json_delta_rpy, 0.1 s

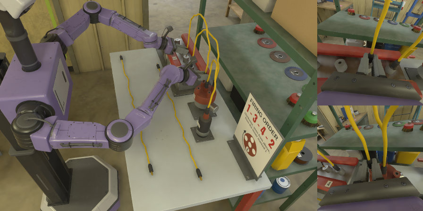R 748 48 203, 84 35 -40, 39 -92 0, 15. L 724 318 159, 92 -1 -39, -1 -100 0, 15. Base. Camera 416 -791 935, 10 68 -73, 99 -14 1

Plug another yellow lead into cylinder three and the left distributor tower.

{"right": {"position": {"x": -0.4, "y": 0.0, "z": -2.6}, "grip": 0.00}, "left": {"position": {"x": -0.1, "y": 0.1, "z": -3.5}, "grip": 0.00}}
